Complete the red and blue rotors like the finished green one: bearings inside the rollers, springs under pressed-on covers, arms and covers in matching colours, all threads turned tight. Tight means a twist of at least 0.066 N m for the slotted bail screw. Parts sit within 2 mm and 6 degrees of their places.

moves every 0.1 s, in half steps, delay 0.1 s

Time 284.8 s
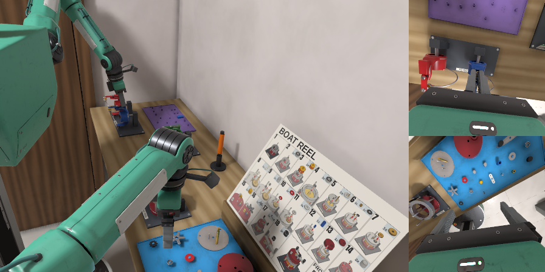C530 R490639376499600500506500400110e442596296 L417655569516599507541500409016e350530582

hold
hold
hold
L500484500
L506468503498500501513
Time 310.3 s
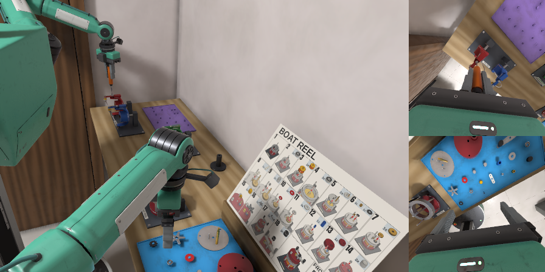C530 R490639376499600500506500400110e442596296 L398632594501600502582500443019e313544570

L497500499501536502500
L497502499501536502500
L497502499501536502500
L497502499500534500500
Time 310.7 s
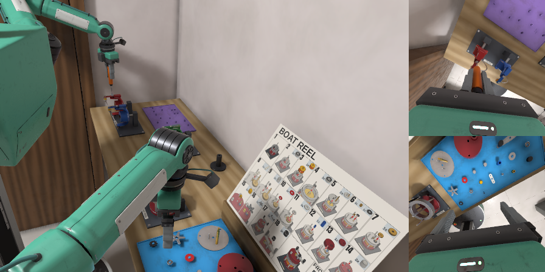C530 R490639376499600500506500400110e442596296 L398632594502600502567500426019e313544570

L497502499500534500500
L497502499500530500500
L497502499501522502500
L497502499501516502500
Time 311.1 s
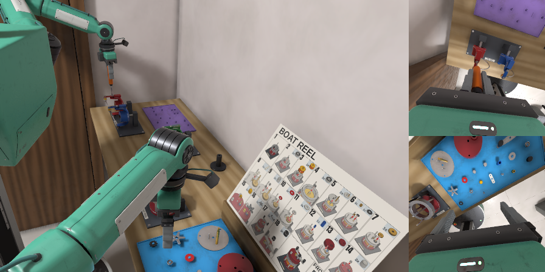C530 R490639376499600500506500400110e442596296 L398632594502600501549500413019e312545570

L497502499500514500500
L497504499500514500500
L497502499500514500500
L497502499500512500500
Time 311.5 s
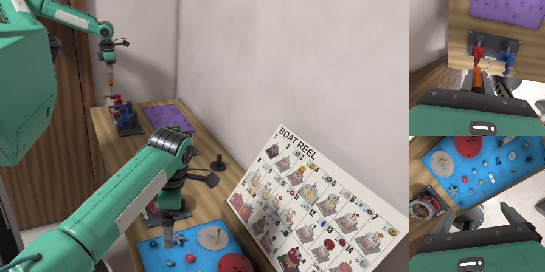C530 R490639376499600500506500400110e442596296 L398632594502600501540500408019e312545570

L497502499500512500500
L497502499500512500500
L497502499500514500500
L497502499500514500500
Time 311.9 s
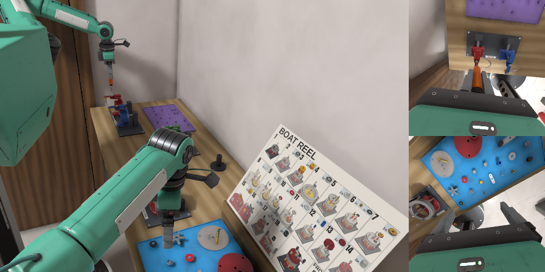C530 R490639376499600500506500400110e442596296 L398632594502600501533500406019e312545570

L497504499501514502500
L497502499501512502500
L497502499500512500500
L497502499500514500500
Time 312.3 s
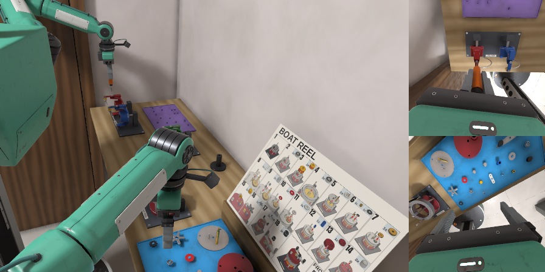C530 R490639375499600500506500400110e442596296 L398632594502600501525500403019e312546570

L497504499500514500500
L497504499500512500500
L497502499500512500500
L497498499500496500500
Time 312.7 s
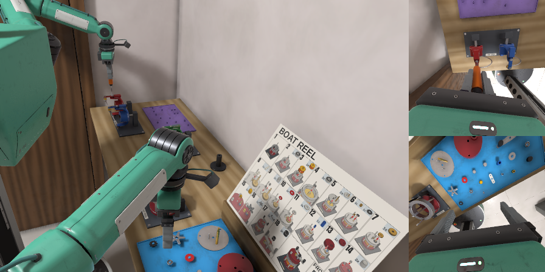C530 R490639375499600500506500400110e442596296 L398632594502600500517500401019e312546570

hold
hold
L499498498
hold
hold
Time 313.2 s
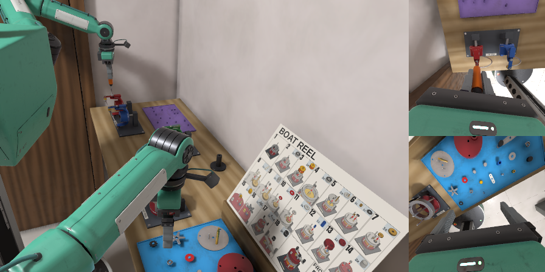C530 R490638376499600500506500400110e442596296 L398632594502600500519500402019e312545570

L499498498500494500500
L499494498500492500500
L499484498
L500476493500492500500
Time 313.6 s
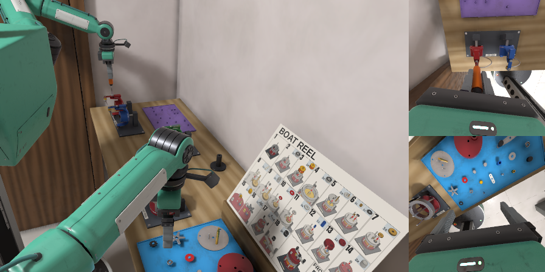C530 R490638376499600500506500400110e442596296 L398631594502600500522500402019e312545570

L504476484500482500500
L510484469500466500500
L519490454500450500500
L526492441499436498500e514492508
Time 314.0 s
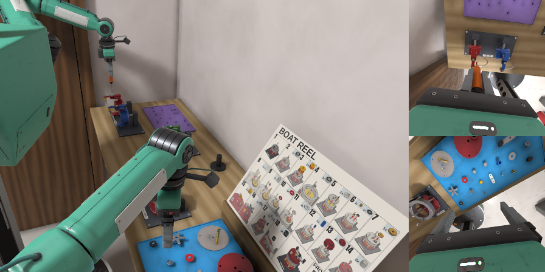C530 R490638376499600499506500400110e442596296 L399628590502600501539500408019e312543570

L528492437499432498500e519496512
L525494437500432500500e522496515
L522498443500436500500e526496517
L523504445499436498500e529498518
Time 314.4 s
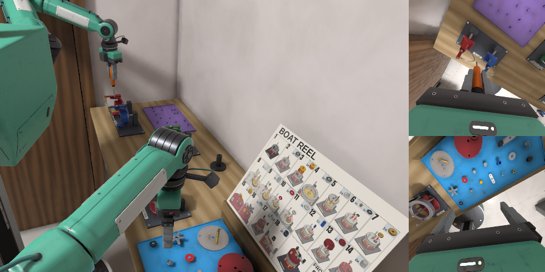C530 R490639376499600499506500400110e442596296 L405627577501600502577501436019e316542572

L523508445499436498500e534502522
L519514449500444500500
L514520464500462500500
L507518480499480498500
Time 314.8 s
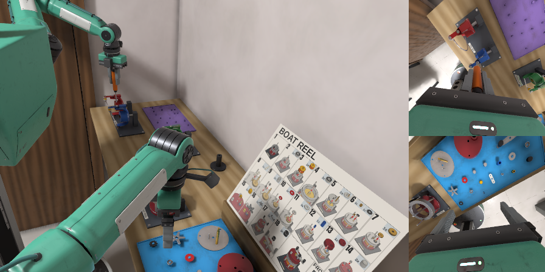C530 R490638376499600500506500400110e442596296 L410629567500600502596500473019e322542576

hold
L496500498500498500500
L497498499
hold
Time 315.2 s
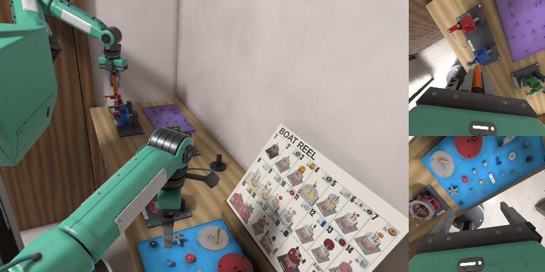C530 R490638376499600500506500400110e442596296 L410631566500600502598500478019e324542577

L500500500
L500502500
L497504499500502500500
L497504502500510500500
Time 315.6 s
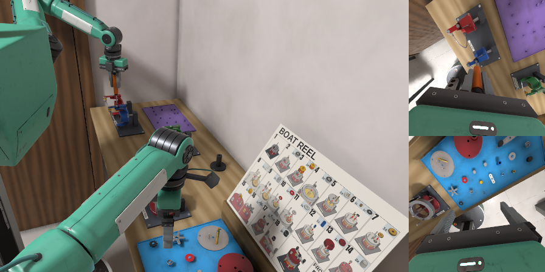C530 R490639376499600500506500400110e442596296 L411631566500600502598500478019e325542578

L495504503500516500500
L496502505500518500500
L496500505500518500500
L496500505500518500500
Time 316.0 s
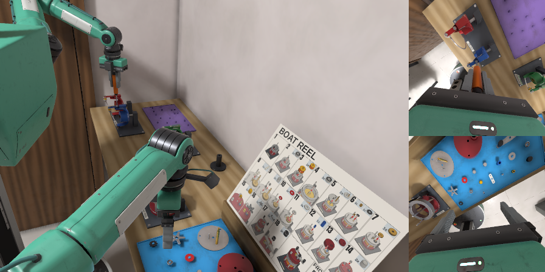C530 R490639375499600500506500400110e442596296 L411631566501600501595500468019e324542577

L497502502503516501500
L497502499503516501500
L498502497500518500500
L500500496500518500500
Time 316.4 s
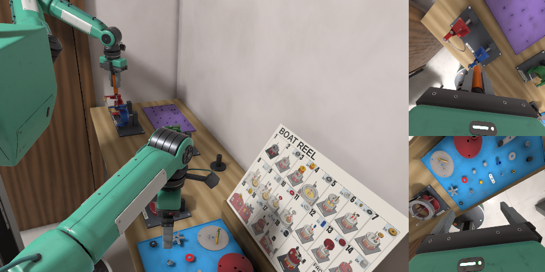C530 R490639375499600500506500400110e442596296 L411631566501600502590500457019e324542577

L500500493500518500500
L500502493500518500500
L499500494500518500500
L498500497497518499500
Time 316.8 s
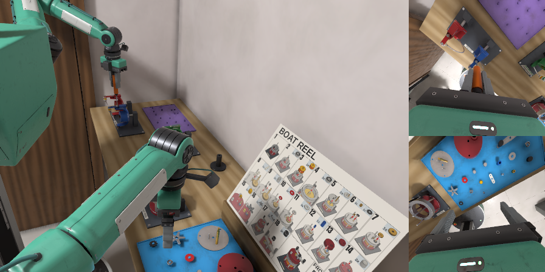C530 R490639376499600500506500400110e442596296 L411631566501600503584501446019e325542577

L497500499497518499500
L497500502497518499500
L495500503500518500500
L495500503500516500500
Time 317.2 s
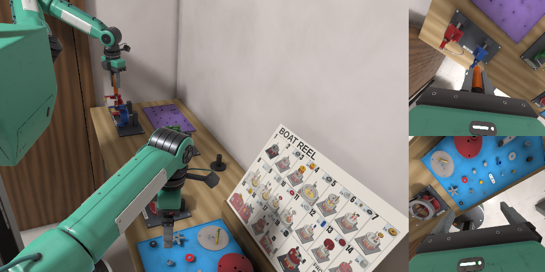C530 R490639376499600500506500400110e442596296 L411631566502600501576500435019e324542577

L495500503501516502500
L497500502501518502500
L497500499503518501500
L500502496503516501500
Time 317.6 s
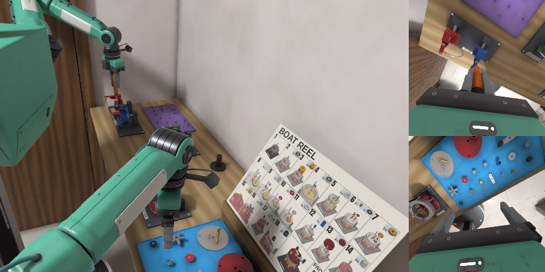C530 R490639375499600500506500400110e442596296 L411631566502600500567499426019e324542577

L500500496501516502500
L501500495500518500500
L500500496500518500500
L498500497500518500500
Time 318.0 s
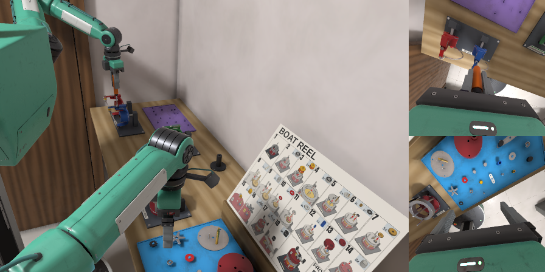C530 R490638376499600499506500400110e442596296 L411632566501600502558501418019e324542577

L497500499499514498500
L497500499497508499500
L497500499
hold
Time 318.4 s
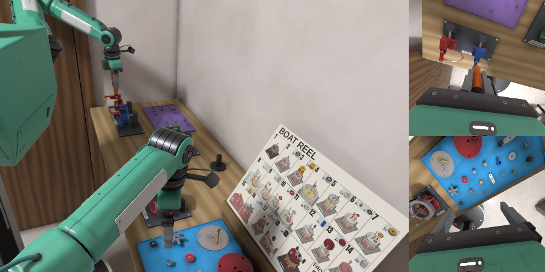C530 R490639376499600500506500400110e442596296 L411632566502600501551500414019e324542577

L497500499500500500500
L497500499500506500500
L497502499500520500500
L497502499500530500500
L497502499500534500500
